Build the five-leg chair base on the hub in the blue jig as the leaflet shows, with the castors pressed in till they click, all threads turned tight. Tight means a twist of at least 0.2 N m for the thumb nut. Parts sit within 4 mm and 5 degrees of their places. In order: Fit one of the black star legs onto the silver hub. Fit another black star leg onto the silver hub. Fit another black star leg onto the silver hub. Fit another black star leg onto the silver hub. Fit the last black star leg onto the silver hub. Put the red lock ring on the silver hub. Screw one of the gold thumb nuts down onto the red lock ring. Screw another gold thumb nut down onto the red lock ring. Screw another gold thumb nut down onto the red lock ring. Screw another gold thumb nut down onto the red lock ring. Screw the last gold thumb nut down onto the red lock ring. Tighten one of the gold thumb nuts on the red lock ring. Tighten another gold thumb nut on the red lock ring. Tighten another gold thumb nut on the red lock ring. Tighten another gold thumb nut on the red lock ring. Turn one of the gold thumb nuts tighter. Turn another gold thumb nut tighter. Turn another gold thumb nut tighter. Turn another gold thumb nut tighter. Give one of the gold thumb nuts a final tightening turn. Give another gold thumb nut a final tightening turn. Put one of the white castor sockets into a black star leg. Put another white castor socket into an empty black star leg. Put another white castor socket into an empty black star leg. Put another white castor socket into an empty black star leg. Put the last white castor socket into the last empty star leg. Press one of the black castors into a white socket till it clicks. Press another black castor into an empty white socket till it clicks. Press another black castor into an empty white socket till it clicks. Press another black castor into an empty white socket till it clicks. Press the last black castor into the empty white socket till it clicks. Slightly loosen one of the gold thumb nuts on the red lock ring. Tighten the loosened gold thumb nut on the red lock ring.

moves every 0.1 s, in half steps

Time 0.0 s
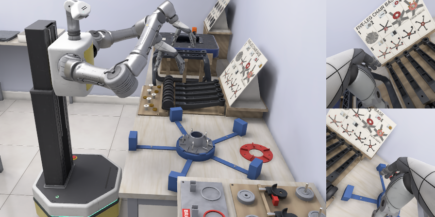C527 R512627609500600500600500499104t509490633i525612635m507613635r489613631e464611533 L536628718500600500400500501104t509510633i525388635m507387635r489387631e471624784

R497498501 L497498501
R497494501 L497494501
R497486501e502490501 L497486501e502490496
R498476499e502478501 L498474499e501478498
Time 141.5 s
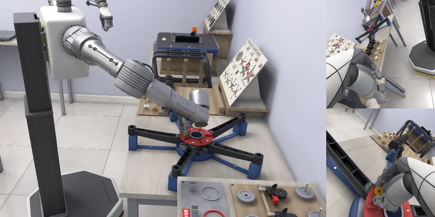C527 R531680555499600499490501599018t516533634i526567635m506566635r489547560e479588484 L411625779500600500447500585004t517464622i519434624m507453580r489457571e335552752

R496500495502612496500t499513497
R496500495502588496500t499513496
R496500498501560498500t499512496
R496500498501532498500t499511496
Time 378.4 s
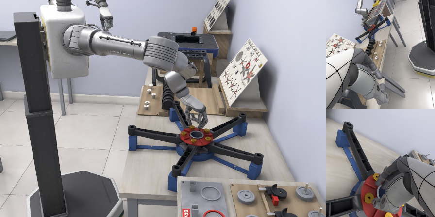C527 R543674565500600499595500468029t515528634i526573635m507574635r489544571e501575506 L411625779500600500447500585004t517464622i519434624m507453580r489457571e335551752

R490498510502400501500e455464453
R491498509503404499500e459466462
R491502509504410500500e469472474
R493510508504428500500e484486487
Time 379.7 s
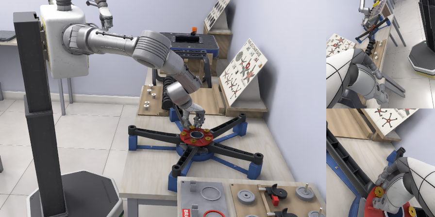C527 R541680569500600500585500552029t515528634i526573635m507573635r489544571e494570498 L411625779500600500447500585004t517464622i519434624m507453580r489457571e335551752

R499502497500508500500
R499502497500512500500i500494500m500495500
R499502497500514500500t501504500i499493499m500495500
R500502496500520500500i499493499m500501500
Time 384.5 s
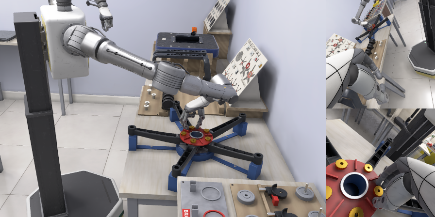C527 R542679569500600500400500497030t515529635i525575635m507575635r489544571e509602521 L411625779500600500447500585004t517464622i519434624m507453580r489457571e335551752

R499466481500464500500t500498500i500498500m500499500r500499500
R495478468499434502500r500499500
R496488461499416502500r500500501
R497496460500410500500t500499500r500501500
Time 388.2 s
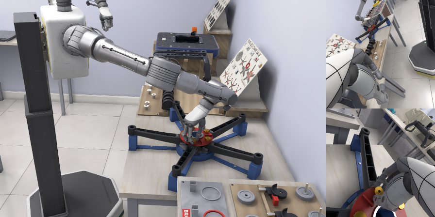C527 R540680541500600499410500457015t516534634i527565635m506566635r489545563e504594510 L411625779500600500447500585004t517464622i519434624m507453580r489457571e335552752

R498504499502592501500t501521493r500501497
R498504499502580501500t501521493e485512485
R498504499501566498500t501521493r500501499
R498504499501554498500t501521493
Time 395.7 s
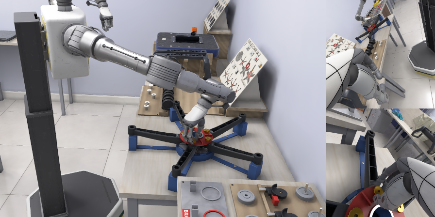C527 R540680541501600500421500439015t516534634i527567635m506564634r489547560e504593509 L411625779500600500447500585004t517464622i519434624m507453580r489457571e335551752

R490502501t501534485
Rt501534485
Rt502536484
Rt502536484
Rt501528489i496485494m500491496
Rt500510498i499495499m500497499
Rt500499500i500501500m500501500
hold
Ri500501500m500501500
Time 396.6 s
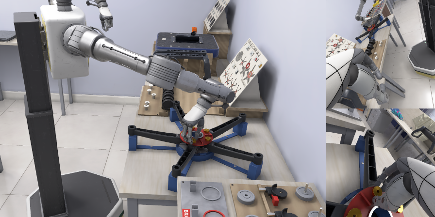C527 R539680542501600500421500439019t515531634i527568636m506565634r489547560e503593509 L411625779500600500447500585004t517464622i519434624m507453580r489457571e335551752

Rt500500499i500501500m500502500
Rt500499500i500503500m500503500
Rt500497500i500504500m500504500
hold
Rt499497500
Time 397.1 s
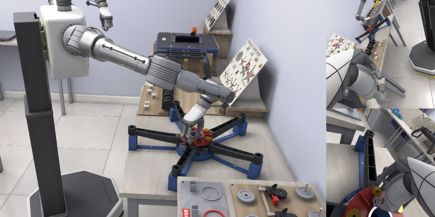C527 R539680542500600500421500439024t515530633i527572636m506569634r489547560e503593509 L411625779500600500447500585004t517464622i519434624m507453580r489457571e335551752

hold
Rt499497500
hold
Rt499496500
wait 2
R503500499i499498500m500501501r500496511
R508500498t500504500i498495499m500499500r500497510
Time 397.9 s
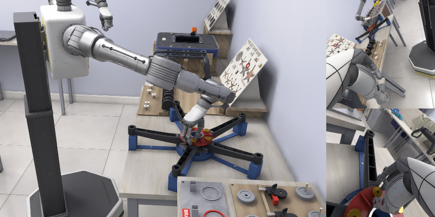C527 R540680541500600500421500439025t515529633i526571636m506570635r489544566e504593509 L411625779500600500447500585004t517464622i519434624m507453580r489457571e335551752

Rt500510499i498492498m500495499r500498505
R503500499t501514497i499493498m500494498r500500497
Rt500505499i500496499m500498499r500500497
Rt499497501i500499500m500501501r500500497
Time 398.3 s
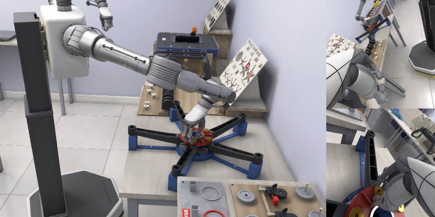C527 R540680541500600500421500439018t516534633i526569635m506567634r489544566e504593510 L411625779500600500447500585004t517464622i519434624m507453580r489457571e335551752

Rt499497501i499498500m500500501r500501498
R499498497t499503500i499495499m500497500
Rt500512497i499491498m500494498
Rt501514496i499491497m500494497r500501498
Rt501513496
R499500497t501515495i498491497m500493497r500501497
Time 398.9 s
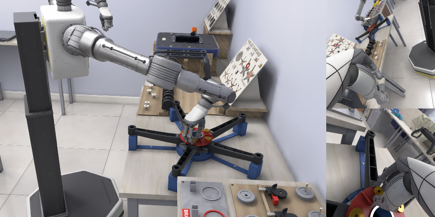C527 R540680541500600500421500439017t516534633i525568635m506566634r489546562e504593510 L411625779500600500447500585004t517464622i519434624m507453580r489457571e335551752

Rt501517494i498490497
Rt501515495i499491497r500501498
R499500497500502500500t501517495i499489497
R499500497500516500500t501518494m500492497
R499500497500530500500t501520493i498487496m500490496
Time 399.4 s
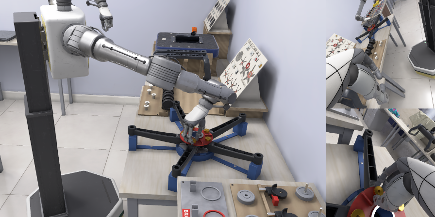C527 R540680541500600500416500446017t516534633i526568635m507566634r489547560e504593510 L411625779500600500447500585004t517464622i519434624m507453580r489457571e335551752

R499500497500536500500t501520493m500489496
R500500496500536500500t501520493m499489496
R500500496501536498500t502521493
R500500496501538498500t502521493
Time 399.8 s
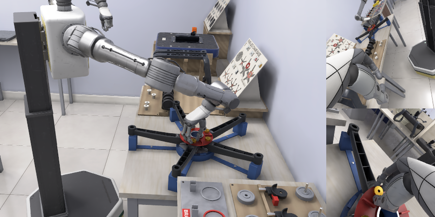C527 R540680541500600499405500469017t516534633i527567635m507566635r489547560e503595509 L411625779500600500447500585004t517464622i519434624m507453580r489457571e335551752

R500500496500538500500t502521493
R499500497502538501500t502522493i497489497
R498500499503538499500t502522493i498491497m500488495
R498500499501538498500t502521492
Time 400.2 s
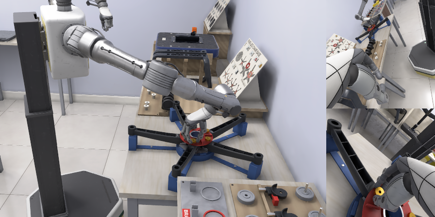C527 R540680541500600500400500496016t516534633i526564635m507568635r489547560e501597507 L411625779500600500447500585004t517464622i519434624m507453580r489457571e335551752

R499500502500538500500t502521492m499486494
R499500502500538500500t502521492
R499500502501538498500t502521493i498494498
R498500499501538498500t502521493i497492498
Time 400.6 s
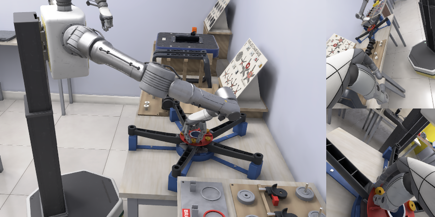C527 R540680541500600499403500523015t516534633i527564635m506567635r489547560e499598504 L411625779500600500447500585004t517464622i519434624m507453580r489457571e335551752

R497500501501536498500t502521493
R497500501500538500500t502521492
R499500502500538500500t502522492i498493497
R501500503501536498500t502522492
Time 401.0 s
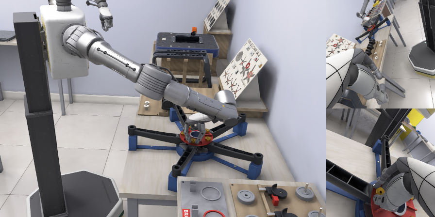C527 R540680540499600499412500548014t516535633i526562634m506568635r489547560e495598500 L411625779500600500447500585004t517464622i519434624m507453580r489457571e335551752

R502500505501522498500t502522493i498494498m500484494
R502500505t502521493m500484494
R502500505501502498500t502521493
Rt502521492
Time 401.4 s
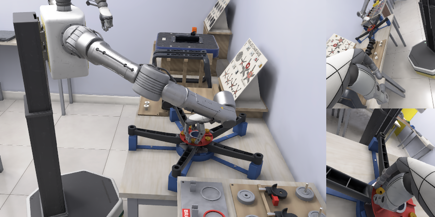C527 R540680540499600499416500554013t516535633i526562635m506569635r489547560e494598499 L411625779500600500447500585004t517464622i519434624m507453580r489457571e336551752

Rt501516495i499496499m500488496
R503500506t500506499i500499500m500496499
R502498508t500499500i500501500m499500500
R502496508m500501500
R502494508501496498500i499501500
R502488508501474498500t500499500i499501500m500501500
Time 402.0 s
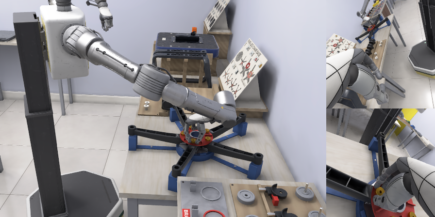C527 R540680540500600499415500553017t516534633i527563635m506571636r489547560e494598499 L411625778500600500447500585004t517464622i519434624m507453580r489457571e336551752

R501484507500448500500t500497500i499503500m500502500
R501486507500436500500t499497500i499503499m500503500
R499492506500432500500
R499496502500432500500t500500499m500500499
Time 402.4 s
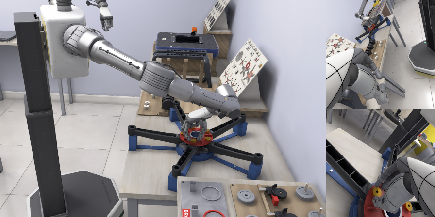C527 R541678541500600500401500513024t515531634i526569635m506574636r489547560e499597504 L411625779500600500447500585004t517464622i519434624m507453580r489457571e335551752

R498498499497432501500t500501500i499499499m500499500
R498502499497432501500i499499499m500499500
R498506499500438500500i500499500
R498510499500460500500
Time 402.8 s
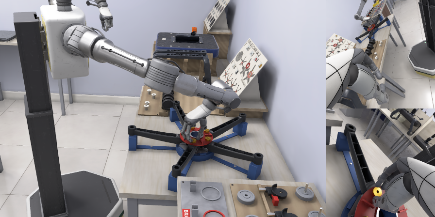C527 R541679541500600500406500465023t515531633i525568634m506573636r489547560e502595508 L411625779500600500447500585004t517464622i519434624m507453580r489457571e335551752

R498512499i501498501e508498511
R500508500
hold
R498502499i499497499
Ri499496499
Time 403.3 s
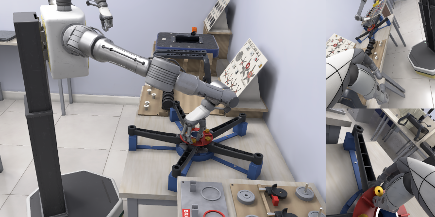C527 R540680541500600500409500459023t515531634i526568635m506572635r489547560e503595509 L411625779500600500447500585004t517464622i519434624m507453580r489457571e335551752

Rt500499501i499499500m501498500r500497511
Rt500503501m501495500
hold
Rt501504500i500499500m500495500
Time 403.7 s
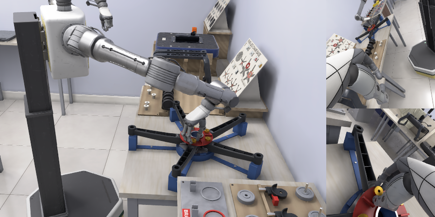C527 R541680541500600500409500459020t516533635i526569636m507568636r489544571e503594509 L411625779500600500447500585004t517464622i519434624m507453580r489457571e335551752

Rt500502500i500498500m500499500
Rt501516495i499491497m499493497r500500499
Rt503530488i497483494m499486493r500500497
Rt505539481i497478491m499481490
Rt504538482r500500497
Rt504538482i496477491m499482492r500500497
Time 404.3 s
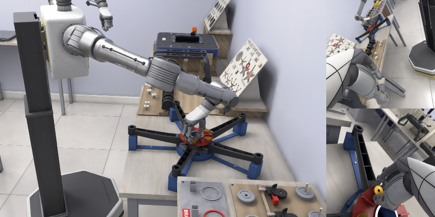C527 R540680542500600500409500459015t516536634i528568635m508567634r489544568e503595510 L411625779500600500447500585004t517464622i519434624m507453580r489457571e335551752

Rt504537482r500500497
Rt504537482i494478492r500500497
Rt504536483i495479492m498483492r500501497
Rt504535483i496480492r500501497
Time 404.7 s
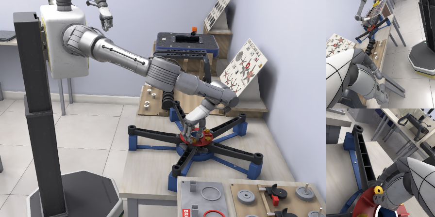C527 R540680542500600500409500459015t516535634i526568635m508566635r489544564e503595510 L411625779500600500447500585004t517464622i519434624m507453580r489457571e335551752

Rt504534484m498484492r500501497
Rt504533485i496481493m498485493
Rt504533485r500501498
Rt504534485
Rt504534485r500502499
R496502498t504534485i497480493
R496502498500500500500t504534485
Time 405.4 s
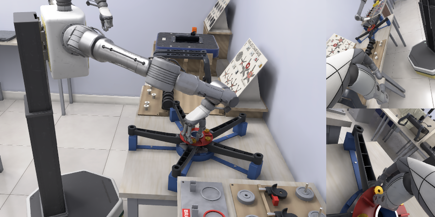C527 R540680541500600500409500459015t516535634i525568635m507566635r489547560e503595509 L411625779500600500447500585004t517464622i519434624m507453580r489457571e335551752

Rt504534485
Rt504534485
R496502498t504534485i497481493
Rt503533485
R496502500t503533485
Rt503533486
Rt503533486
Rt503533485
Rt503533485m499486494
Rt503533486
R494502499t503534485
Rt503533485
R493502501t503533485m500487494
